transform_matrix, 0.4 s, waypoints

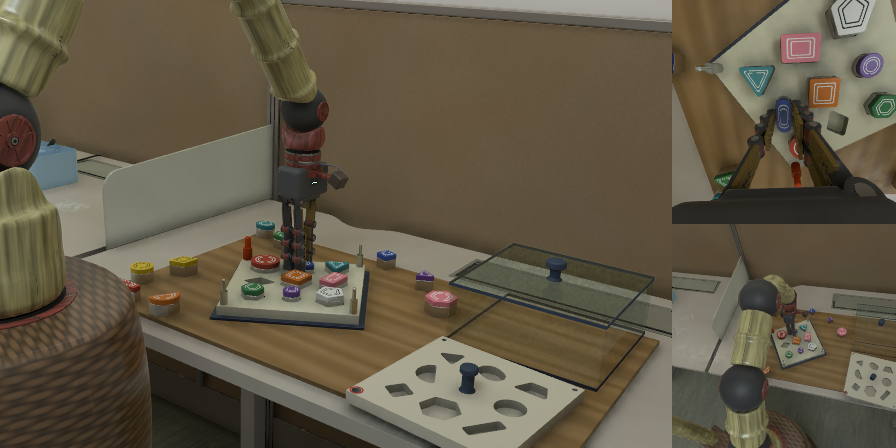R 614 238 53, 0 -1 -100, -94 -34 0, 26. Base. Camera -144 -891 564, 57 76 -31, 81 -58 4
matrix: 0.339 -0.941 0.002 0.614 -0.941 -0.339 -0.007 0.238 0.007 0.000 -1.000 0.053; gripper: 0.026
base: 0.000 0.000 0.000

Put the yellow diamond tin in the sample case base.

matrix: 0.339 -0.941 0.000 0.615 -0.941 -0.339 -0.007 0.238 0.006 0.002 -1.000 0.056; gripper: 0.038
base: 0.001 -0.001 0.000
